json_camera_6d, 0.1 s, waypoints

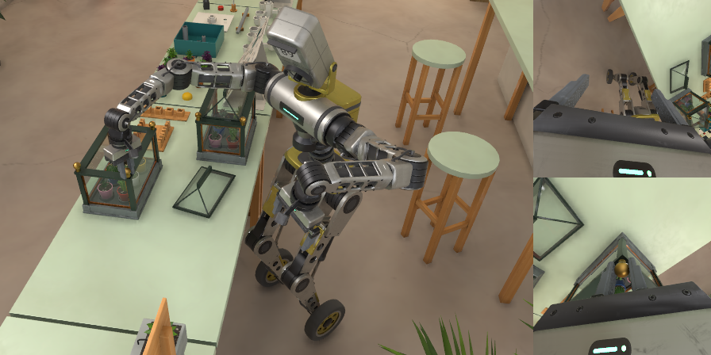R -455 -16 1684, -4 75 66, -63 49 -60, 23. L 61 124 1281, -19 59 79, -58 -71 40, 110. Base. Camera 1315, 4 -75 -66
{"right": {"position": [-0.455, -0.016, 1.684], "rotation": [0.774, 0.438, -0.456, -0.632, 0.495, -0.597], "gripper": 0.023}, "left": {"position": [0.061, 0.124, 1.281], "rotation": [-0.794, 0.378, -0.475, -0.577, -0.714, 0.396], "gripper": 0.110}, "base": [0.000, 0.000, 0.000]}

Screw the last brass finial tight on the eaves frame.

{"right": {"position": [-0.455, -0.017, 1.684], "rotation": [0.588, 0.550, -0.594, -0.808, 0.367, -0.460], "gripper": 0.013}, "left": {"position": [0.061, 0.124, 1.281], "rotation": [-0.794, 0.378, -0.477, -0.579, -0.711, 0.399], "gripper": 0.110}, "base": [0.000, 0.000, 0.000]}
